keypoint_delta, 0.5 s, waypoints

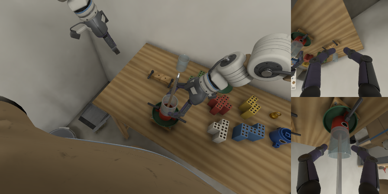R 94 457 233, -57 82 1, -2 0 -100, 64, tips 0 -41 146, 0 40 146. L -117 360 424, 31 94 16, -45 0 89, 20, tips 0 18 146, 0 -18 146. Base. Head 23 60. Camera 591, 0 87 50, 100 0 0

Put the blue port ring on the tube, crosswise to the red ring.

R507489500501500511500500489t500495500i500507500 L500500500498500504502500496t500500500i500500500 B500500500
